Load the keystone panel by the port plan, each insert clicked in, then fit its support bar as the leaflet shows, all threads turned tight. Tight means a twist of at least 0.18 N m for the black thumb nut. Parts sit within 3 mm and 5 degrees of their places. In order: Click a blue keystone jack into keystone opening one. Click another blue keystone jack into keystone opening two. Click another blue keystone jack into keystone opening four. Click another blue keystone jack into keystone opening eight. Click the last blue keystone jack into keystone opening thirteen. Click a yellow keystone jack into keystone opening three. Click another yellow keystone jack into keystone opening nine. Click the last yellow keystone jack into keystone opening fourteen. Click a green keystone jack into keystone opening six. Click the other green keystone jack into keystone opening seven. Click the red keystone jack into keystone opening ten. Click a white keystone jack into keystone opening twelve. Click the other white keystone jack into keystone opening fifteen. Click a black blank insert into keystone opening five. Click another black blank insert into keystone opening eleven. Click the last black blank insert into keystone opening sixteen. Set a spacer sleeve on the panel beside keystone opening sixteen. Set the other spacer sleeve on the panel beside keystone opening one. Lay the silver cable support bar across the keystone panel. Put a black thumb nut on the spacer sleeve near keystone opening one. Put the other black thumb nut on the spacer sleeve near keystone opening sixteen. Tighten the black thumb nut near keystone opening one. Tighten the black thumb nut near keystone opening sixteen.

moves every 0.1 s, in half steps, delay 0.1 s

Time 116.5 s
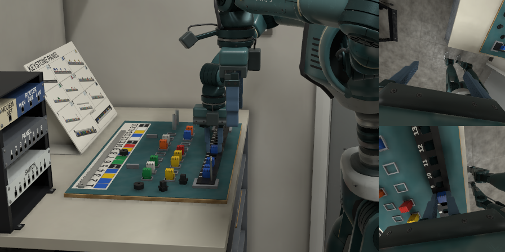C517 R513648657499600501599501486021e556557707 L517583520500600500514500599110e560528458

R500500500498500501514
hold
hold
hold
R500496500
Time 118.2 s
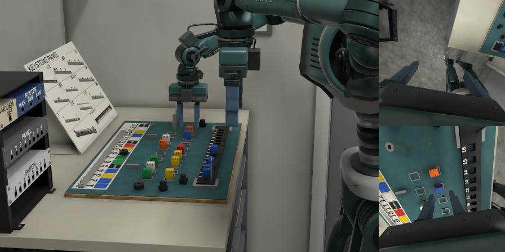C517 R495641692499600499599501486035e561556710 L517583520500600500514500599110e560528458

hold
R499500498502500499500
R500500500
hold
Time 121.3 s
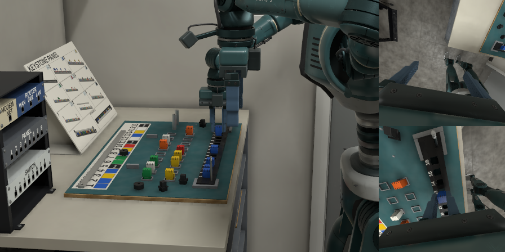C517 R518643689499600501599501487021e580556717 L517583520500600500514500599110e560528458

hold
R499506503
R499512504501502502500
R499518504
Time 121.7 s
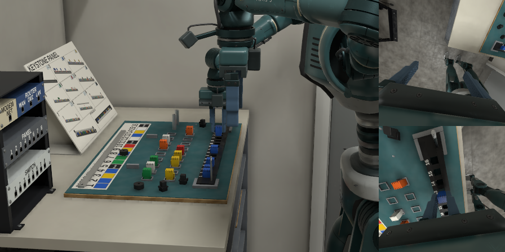C517 R517644689499600501599501487021e579556717 L517583520500600500514500599110e560528458

R501522502
R500528500
R498532501
R499524503
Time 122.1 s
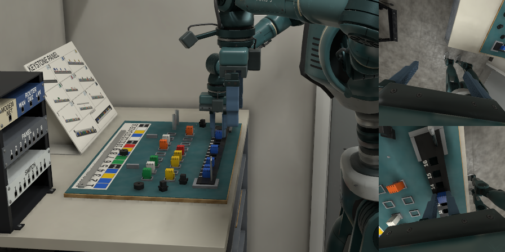C517 R517648690499600501599501486021e578557717 L517583520500600500514500599110e560528458

R501522502
R501514502
R501504502e498496501
R501502502
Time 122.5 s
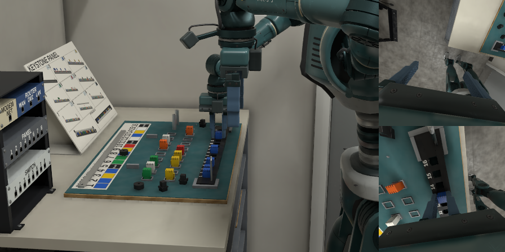C517 R517648690499600501599501486021e578557717 L517583520500600500514500599110e560528458

hold
hold
hold
R500502500500500500514
hold
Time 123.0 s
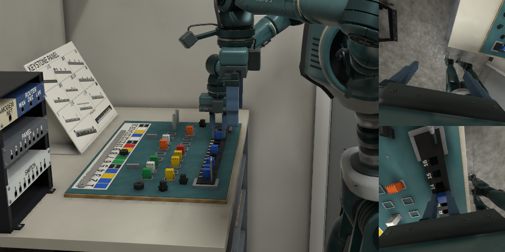C517 R517648690499600501599501486021e578556717 L517583520500600500514500599110e560528458

hold
hold
R500494500
R500466500
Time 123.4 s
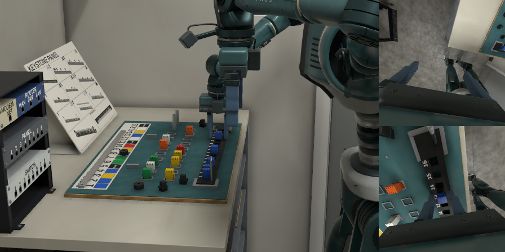C517 R517648690499600501599501486035e578556717 L517583520500600500514500599110e560528458

R497440499500496500500
R489442487500474500500
R481458473499448498500
R473478460499424498500
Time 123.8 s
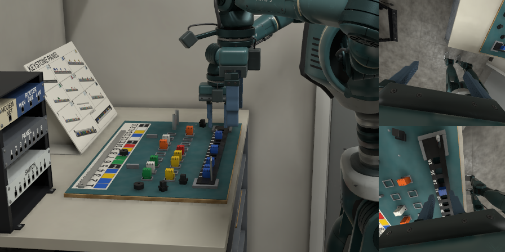C517 R516637688499600501600501499035e579554717 L517583520500600500514500599110e560528458

R467494456500406500500e451488486
R468504453500400500500e444488482
R467504454502398499500
R466506452500398500500
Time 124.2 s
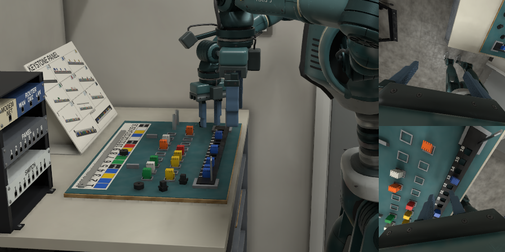C517 R509636678499600501578500563035e568552713 L517583520500600500514500599110e560528458

R468510453500398500500
R468510453500398500500e450500476
R468510453500398500500e449496472
R467510454500398500500e448498468
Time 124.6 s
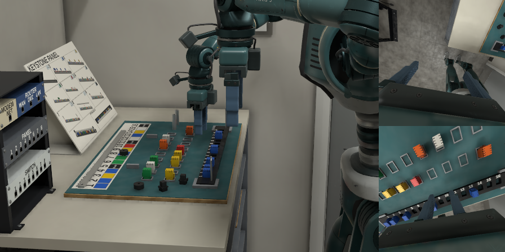C517 R502638668499600500512500599035e556552708 L517583520500600500514500599110e560528458

R467510454500398500500
R467508454498398501500
R468510453500398500500
R467508454501398502500
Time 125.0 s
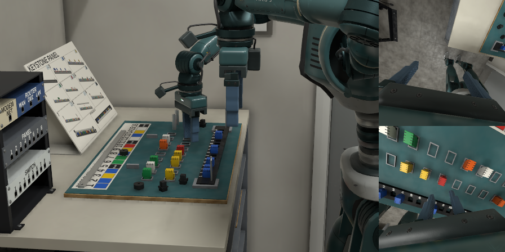C517 R495640658500600500440500580035e546554701 L517583520500600500514500599110e560528458

R467506454500400500500e461500464
R473504462500414500500
R480502471500434500500
R489502485500464500500
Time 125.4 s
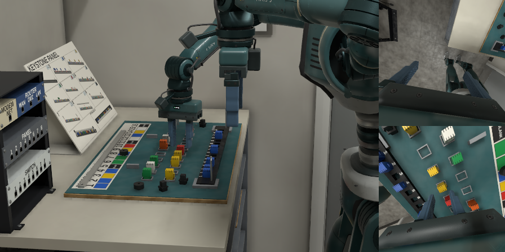C517 R489641648499600500403499524035e539555694 L517583520500600500514500599110e560528458

R496500495500488500500
hold
hold
R499514503498500501500
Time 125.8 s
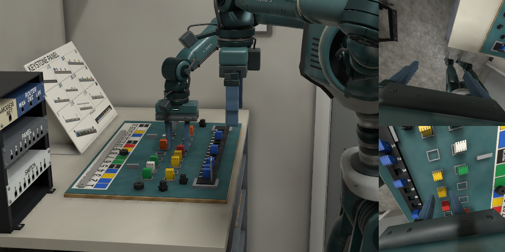C517 R488641647500600500401500514035e539555693 L517583520500600500514500599110e560528458

R497528503
R499532503
R500526500
R500516500
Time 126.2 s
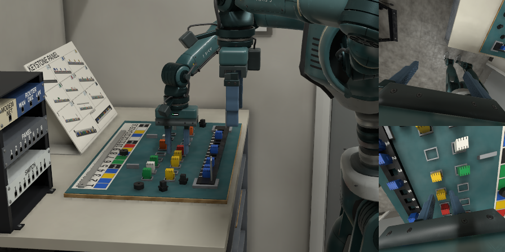C517 R488647647499600499401499514035e538558692 L517583520500600500514500599110e560528458

hold
hold
hold
R500500500500500500465
hold
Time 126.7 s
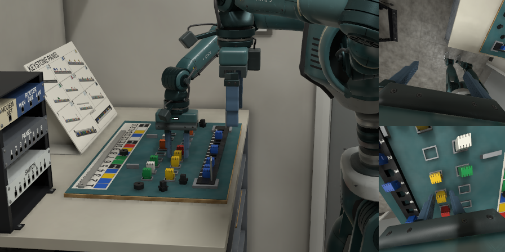C517 R488648647499600499401499514035e538558692 L517583520500600500514500599110e560528458

hold
hold
hold
hold
R500492500
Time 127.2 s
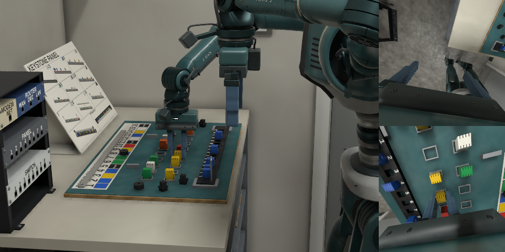C517 R488648647499600499401499514021e538559692 L517583520500600500514500599110e560528458

R500476500
R512456486
R537438459
R557432436
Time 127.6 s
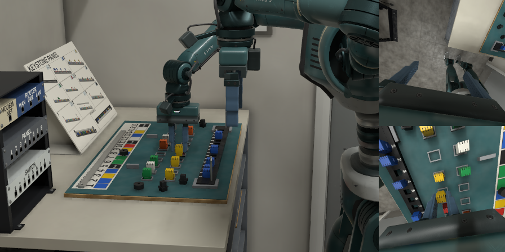C517 R491639643499600499401499514021e539554694 L517583520500600500514500599110e560528458

R570444423e495460491
R571478425
R565522433
R546550452499500498500
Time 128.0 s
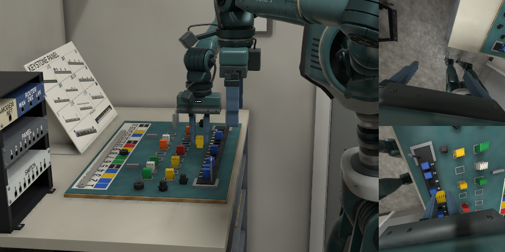C517 R506634628499600500401499514021e537550690 L517583520500600500514500599110e560528458

R521556479
R505542496
R500520500
hold
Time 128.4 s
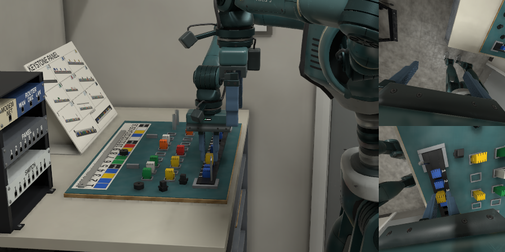C517 R509643625500600500401500514021e534555688 L517583520500600500514500599110e560528458

hold
R498504501
R497512503
R499518503
R500522500
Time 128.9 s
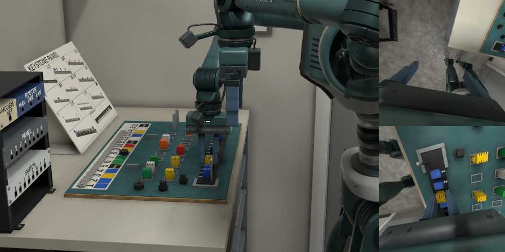C517 R508645625500600499401500514021e534556688 L517583520500600500514500599110e560528458

R502528499
R500530500
R500524500
R500522500
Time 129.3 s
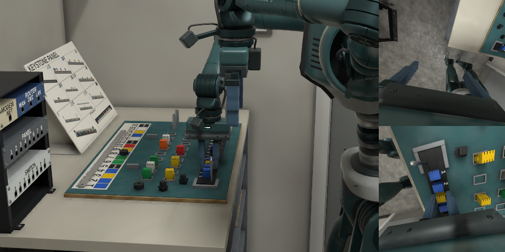C517 R508648625499600500401499514021e534558687 L517583520500600500514500599110e560528458

R500512500
R500504500
R500502500
hold
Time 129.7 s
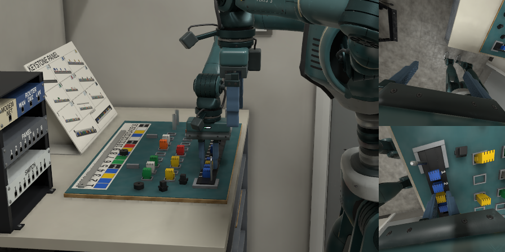C517 R508648625499600500401499514021e534558687 L517583520500600500514500599110e560528458

hold
hold
R500500500500500500514
hold
hold
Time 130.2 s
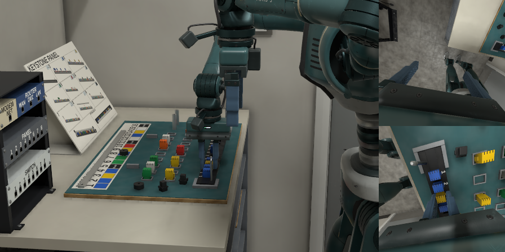C517 R508648625499600500401499514029e534558687 L517583520500600500514500599110e560528458

hold
R500494500
R500462500
R494430502e507454508
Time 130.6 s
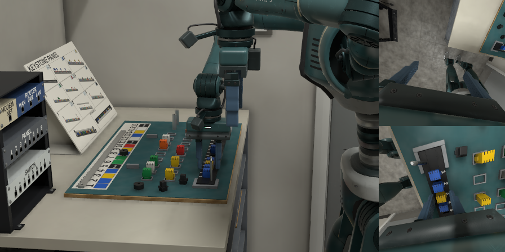C517 R508647625499600500401499514035e534556688 L517583520500600500514500599110e560528458

R471438513 Le499500498
R443468526
R427506536499500498500
R422526537
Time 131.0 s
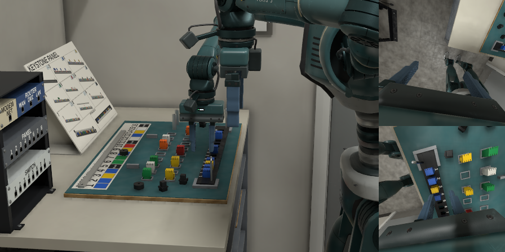C517 R500636629499600499401499514035e535552689 L517583520500600500514500599110e560528458

R431530533
R445518526
R469508514
hold
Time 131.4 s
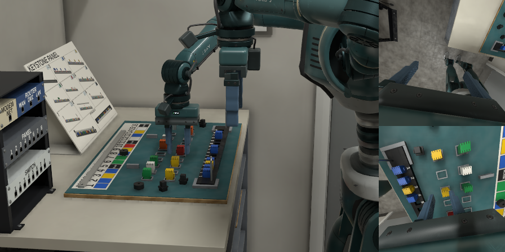C517 R487641636500600499401500514035e533556687 L517583520500600500514500599110e560528458

hold
hold
hold
R498514501
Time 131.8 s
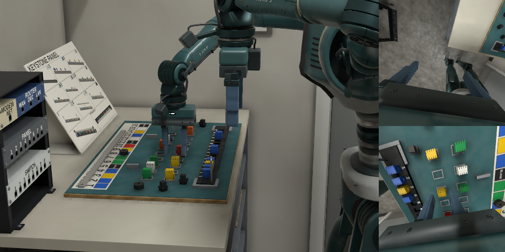C517 R486641636500600499401500514035e533556686 L517583520500600500514500599110e560528458

R499528503502500499500
R498532501
R500528500
R500518500
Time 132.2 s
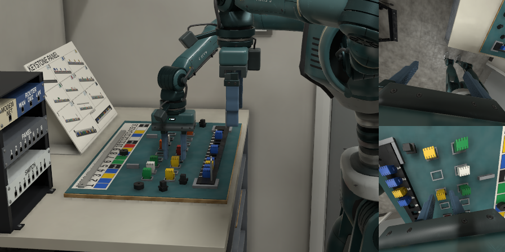C517 R486646636500600500401500514035e532559685 L517583520500600500514500599110e560528458

hold
R500500500
hold
R500500500500500500465
hold
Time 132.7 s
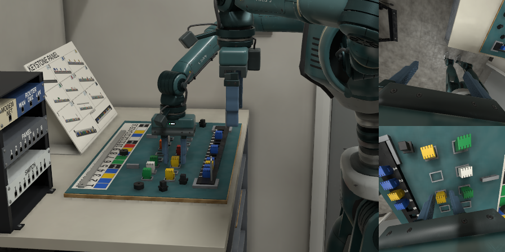C517 R486648636500600500401500514035e532560685 L517583520500600500514500599110e560528458

hold
hold
hold
hold
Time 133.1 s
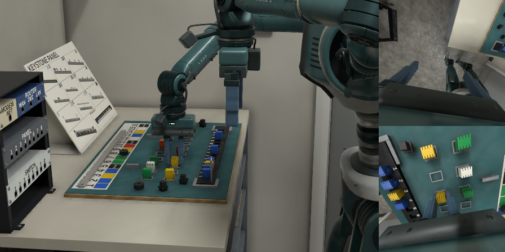C517 R486648636500600500401500514021e532560685 L517583520500600500514500599110e560528458

R500498500
R500484500e501484502
R506468506
R534454533
R564446564
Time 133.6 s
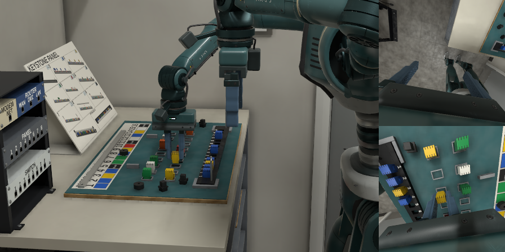C517 R489642639500600500401500514021e535555689 L517583520501600500514500599110e560528458

R583450583
R590464587
R590482587500500500500
R584502580
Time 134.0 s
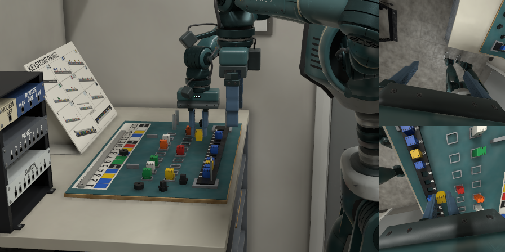C517 R507634657499600500401499514021e556550707 L517583520500600500514500599110e560528458

R554536550e553510529
R518562517
R501548502
hold
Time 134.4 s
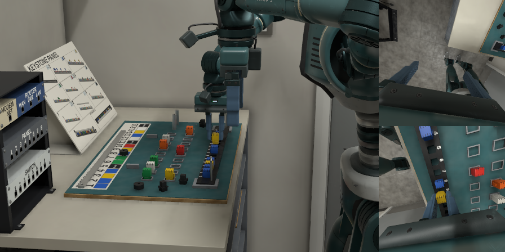C517 R514643663499600500401499514021e562553711 L517583520501600500514500599110e560528458

R500502500
hold
hold
R499506503
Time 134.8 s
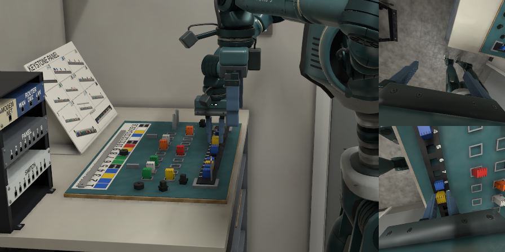C517 R514643663499600500401499514021e562553710 L517583520500600500514500599110e560528458

R499512504
R499518504
R500522500
R500528500
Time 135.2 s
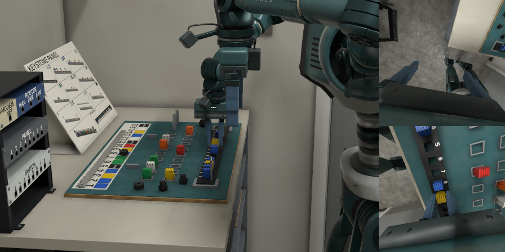C517 R514647664499600500401499514021e561555710 L517583520500600500514500599110e560528458

R500532500
R501526502
R501524502
R501514502499500498500
